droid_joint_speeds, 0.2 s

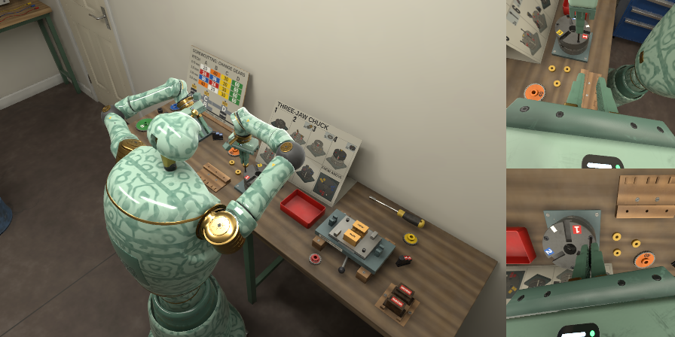R joints 117 3 -101 89 -102 97 -139, 445 53 152, -1 0 -100, -23 97 1, 5. L joints 70 76 -43 121 153 -92 -18, 397 230 231, 0 -71 -70, -100 0 0, 22. Torso joints 272. Base. Camera -298 -771 1212, 49 51 -71, 70 -72 -3

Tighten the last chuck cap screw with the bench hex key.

[-0.04, 0.02, -0.02, 0.03, -0.03, -0.04, 0.03, 1.00, 0.00, -0.01, 0.00, -0.01, 0.00, 0.00, 0.00, 0.80, 0.000, 0.000, 0.000, 0.00]
